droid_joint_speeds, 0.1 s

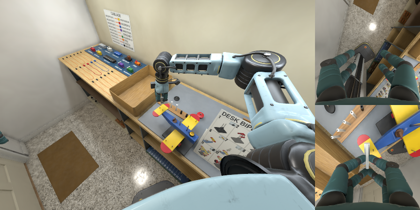R joints 96 44 -103 94 -87 79 61, 513 -191 242, 3 1 -100, -98 19 -3, 0, tips 19 -8 130, 19 7 131, -19 5 130, -19 -5 130. L joints 127 84 -100 119 -74 110 1, 360 356 414, 0 0 -100, 81 -59 0, 56, tips 19 36 131, 19 -36 131, -19 -36 131, -19 36 131. Torso joints 854. Base. Head -21 50. Camera 125 -26 699, 59 -23 -77, -35 -94 0

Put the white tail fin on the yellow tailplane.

[-0.01, 0.00, 0.04, -0.04, -0.01, -0.03, 1.08, 1.00, 0.000, 0.000, 0.000, 0.000, 0.000, 0.000, 0.000, 0.000, 0.000, 0.000, 0.000, 0.000, 0.00, 0.00, 0.00, 0.00, 0.00, 0.00, 0.00, 0.49, 0.000, 0.000, 0.000, 0.000, 0.000, 0.000, 0.000, 0.000, 0.000, 0.000, 0.000, 0.000, 0.000, 0.000, 0.000, 0.00, 0.00, 0.00]
